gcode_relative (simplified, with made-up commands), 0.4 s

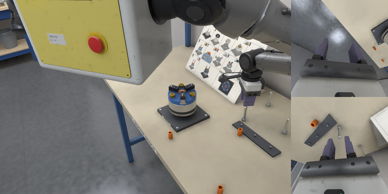R 395 -322 109, 0 0 -100, 92 39 0, 30. L 348 261 229, 0 0 -100, -1 -100 0, 60. Base. Camera -427 -365 698, 70 43 -58, 45 -88 -11

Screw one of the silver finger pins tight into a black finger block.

T1 G91 G1 X0.2 Y-0.6 Z-32.6 A0.3 B-0.3 C0.2 S29.7
